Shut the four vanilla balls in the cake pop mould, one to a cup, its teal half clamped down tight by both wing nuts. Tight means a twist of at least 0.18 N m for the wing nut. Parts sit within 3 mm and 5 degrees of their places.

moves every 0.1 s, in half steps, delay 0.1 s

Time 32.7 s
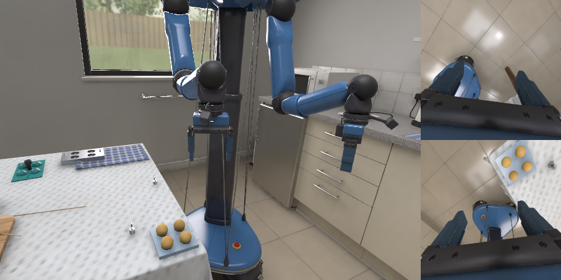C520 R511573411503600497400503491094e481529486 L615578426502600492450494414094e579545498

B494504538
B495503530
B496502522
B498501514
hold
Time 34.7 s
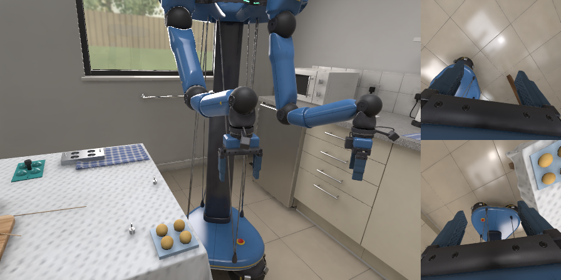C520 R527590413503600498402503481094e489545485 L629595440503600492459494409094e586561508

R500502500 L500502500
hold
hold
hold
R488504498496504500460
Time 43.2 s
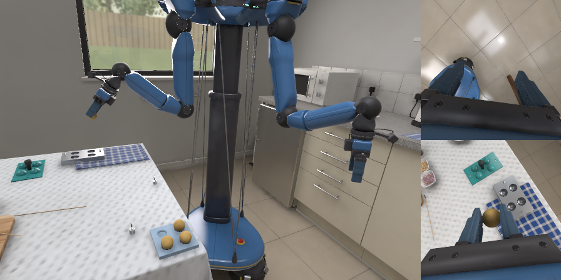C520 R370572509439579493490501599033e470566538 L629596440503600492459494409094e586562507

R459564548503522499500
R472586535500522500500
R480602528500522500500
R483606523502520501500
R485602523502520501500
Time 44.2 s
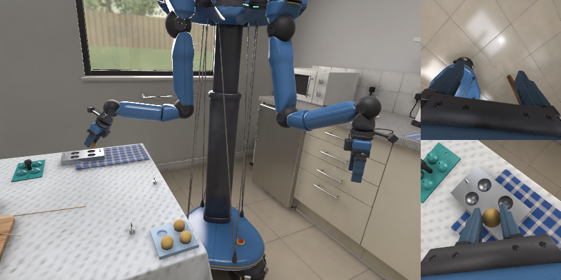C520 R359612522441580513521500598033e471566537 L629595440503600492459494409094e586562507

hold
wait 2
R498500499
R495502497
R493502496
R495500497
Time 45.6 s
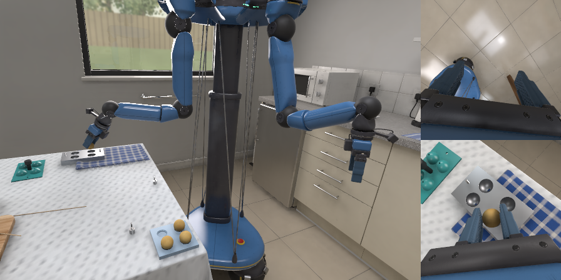C520 R358613521441580512520500598033e469566537 L629596440503600492459494409094e586562507

R500540500
R500542500
R500530500
R500514500500500500507
R500504500
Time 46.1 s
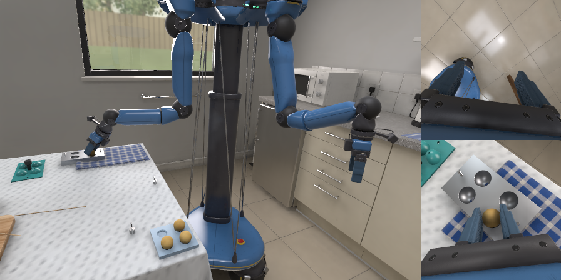C520 R358622521441580512520500598033e469566537 L629596440503600492459494409094e586562507

hold
R500500500
hold
hold
hold
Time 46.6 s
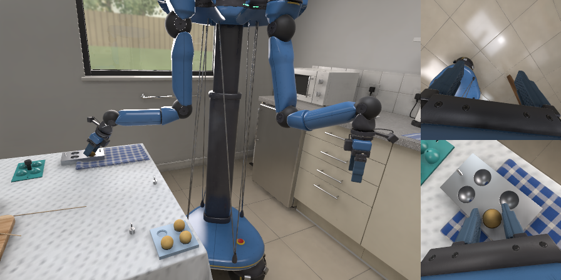C520 R358623521441580512520500598040e469566537 L629596440503600492459494409094e586562507

hold
hold
hold
R501484498
R503462495500496500506
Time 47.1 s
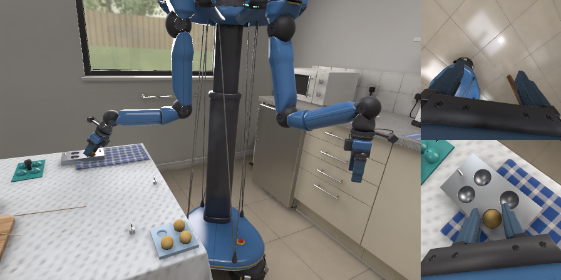C520 R358622521441580512520500598040e469566537 L629596440503600492459494409094e586562507

R506436490500490500500
R511414485500486500500
R514402478499482502500
R515398474499480502500
R516396472500478500500
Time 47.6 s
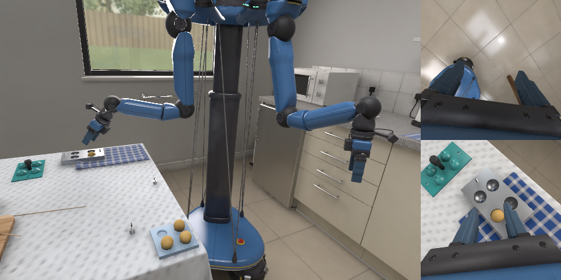C520 R361601517439579505508500600046e472566538 L629596440503600492459494409094e586562507

R517396470500478500500
R522408464500478500500
R530426455500478500500
R543450439500480500500
R555474423500480500500
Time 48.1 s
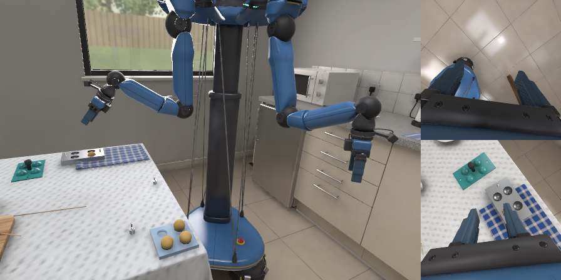C520 R368576506439579492487500599046e470566538 L629595440503600492459494409094e586562507

R564490414500478500500
R566498411499478502500
R567502409499478502500
R569502410500478500500
R570502411498478499500
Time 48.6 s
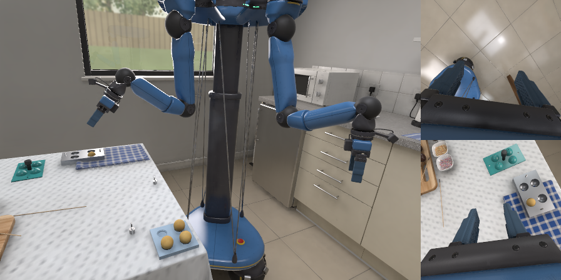C520 R386574483441578481468499595046e471566543 L629596440503600492459494409094e586562507

R572500412498478499500
R576500417498478499500
R580502419498478499500
R582502420500478500500
R582500420499478502500
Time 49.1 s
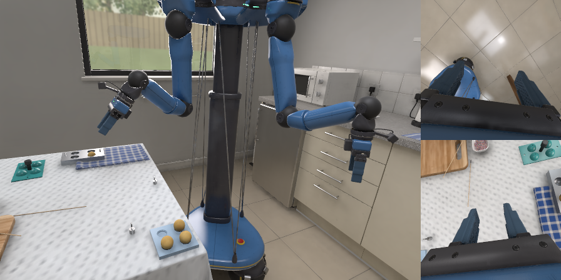C520 R407574460446578469449499586046e467566542 L629596440503600492459494409094e586562507

R582500420497478501500
R582502420498478499500
R583502420498478499500
R585500421498476499500
R586500424500476500500
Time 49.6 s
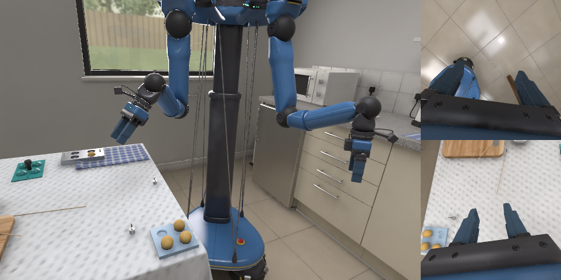C520 R430574438453577458433500574046e464566532 L629596440503600492459494409094e586562507

R588500428500478500500
R593500433498478499500
R593500435498478499500
R595500436498478499500
R595502436498478499500
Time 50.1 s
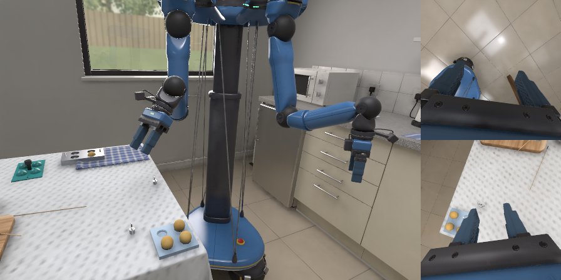C520 R455574419462577449419499559046e467565519 L629596440503600492459494409094e586562507

R589510440498478499500
R578526447500478500500
R561552461500478500500
R543576472498478499500
R532596479498478499500
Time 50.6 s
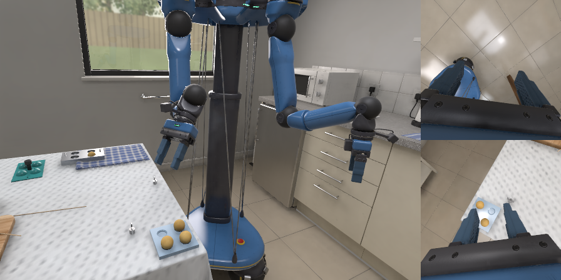C520 R476583406473577442409499541046e470563513 L629596440503600492459494409094e586562507

R527604485498478499500
R526604487498478499500
R523596488498480499500
R517572491498484499500
R509546496500490500500
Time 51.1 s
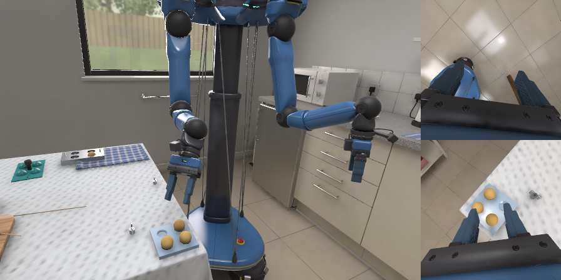C520 R483609401485576437403499523046e470564515 L629596440503600492459494409094e586562507

R504524500
hold
R500500500
hold
hold
R498516499
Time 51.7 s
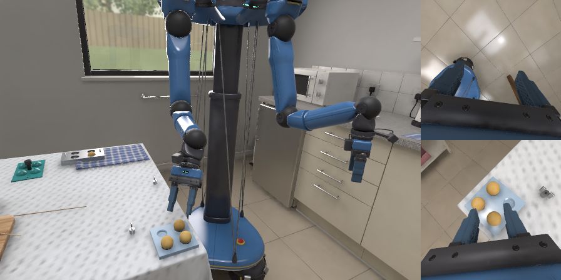C520 R484614401487576437402499520046e470564515 L629596440503600492459494409094e586562507

R499532497
R497542496
R497544496
R498534499
R500518500
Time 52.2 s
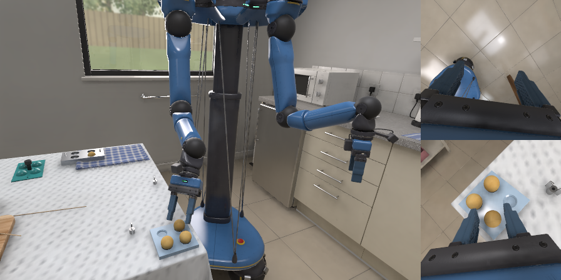C520 R483623400487576437402499520046e470563513 L629596440503600492459494409094e586562507

R502508501
hold
R499500502
R499500502501500498485
hold
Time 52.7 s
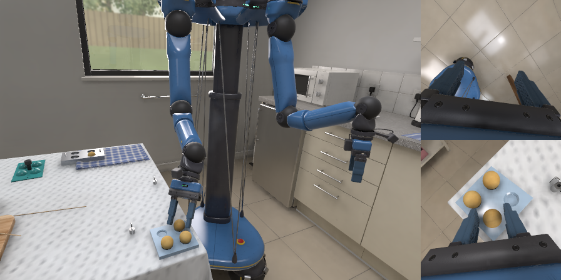C520 R483625400487576437402500520046e470563513 L629596440503600492459494409094e586562507

hold
hold
hold
hold
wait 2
R500482500
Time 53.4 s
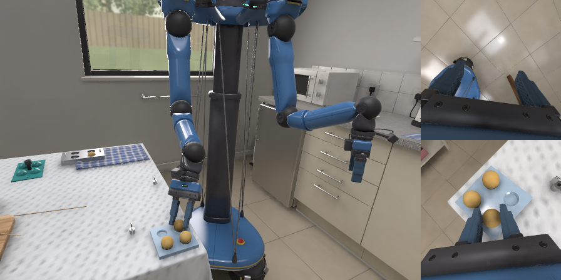C520 R483625400487577437402500520033e470563513 L629596440503600492459494409094e586562507

R500462500
R500444500
R500434500
R500440500
R500456500
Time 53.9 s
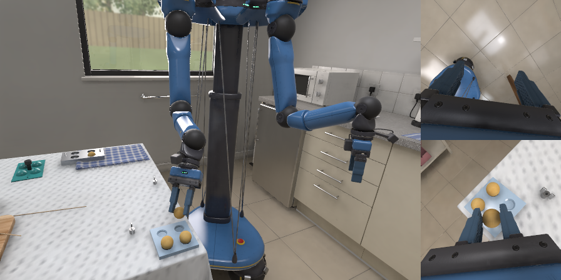C520 R483611400487576437402500520033e470564515 L629596440503600492459494409094e586562507

R501478498
R499492497
hold
hold
R495484504499502502500
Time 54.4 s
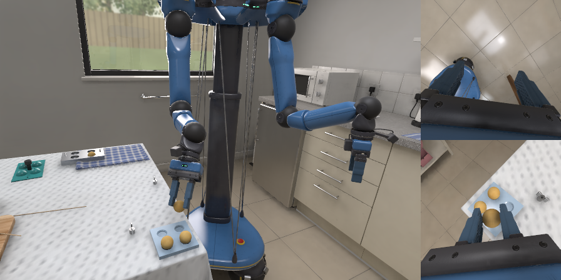C520 R483608400487577437402500520033e470563514 L629596440503600492459494409094e586562507

R490466506500506500500
R484440512500512500500
R478418515500518500500
R472406517500520500500
R470402517500522500500
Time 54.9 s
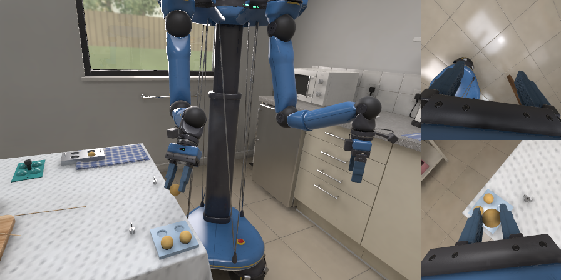C520 R478590403479576439405500532033e470564515 L629596440503600492459494409094e586562507

R465408522500522500500
R457420528502522501500
R443446541503522499500
R428470551500522500500
R417488559500522500500
